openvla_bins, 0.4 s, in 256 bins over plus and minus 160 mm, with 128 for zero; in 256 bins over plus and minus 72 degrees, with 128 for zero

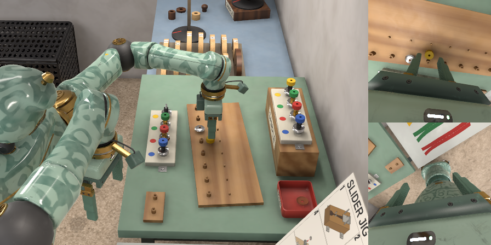R -161 147 1095, -1 79 61, -32 57 -75, 110. L 79 19 1546, -1 79 61, 0 61 -79, 42. Base. Camera 1014, 1 -79 -61

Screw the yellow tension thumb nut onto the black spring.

128 128 128 128 128 128 255 127 142 138 128 128 128 96 128 128 128
